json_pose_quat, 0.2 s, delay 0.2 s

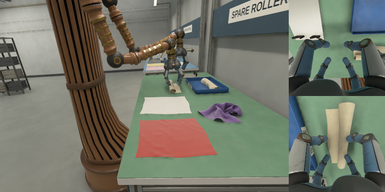R 570 16 873, 10 0 -100, -70 71 -7, 87, tips 0 -53 178, 54 0 178, 1 54 179, -53 0 179. L 647 247 939, 0 0 -100, 70 -72 0, 70, tips 0 45 179, 44 0 179, 0 -45 179, -44 0 179. Base. Camera 433 -1133 1186, -9 93 -34, 100 7 -7
{"right": {"position": [0.570, 0.016, 0.873], "rotation": [0.045, -0.378, 0.924, -0.020], "gripper": 0.087, "thumb": [0.000, -0.053, 0.178], "index": [0.054, 0.000, 0.178], "middle": [0.001, 0.054, 0.179], "ring": [-0.053, 0.000, 0.179]}, "left": {"position": [0.647, 0.247, 0.939], "rotation": [0.002, 0.926, 0.377, -0.001], "gripper": 0.070, "thumb": [0.000, 0.045, 0.179], "index": [0.044, 0.000, 0.179], "middle": [0.000, -0.045, 0.179], "ring": [-0.044, 0.000, 0.179]}, "base": [0.000, 0.000, 0.000]}

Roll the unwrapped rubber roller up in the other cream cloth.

{"right": {"position": [0.589, 0.016, 0.876], "rotation": [0.047, -0.378, 0.924, -0.020], "gripper": 0.086, "index": [0.053, 0.000, 0.179], "middle": [0.000, 0.052, 0.179]}, "left": {"position": [0.648, 0.247, 0.938], "middle": [0.000, -0.044, 0.179]}}
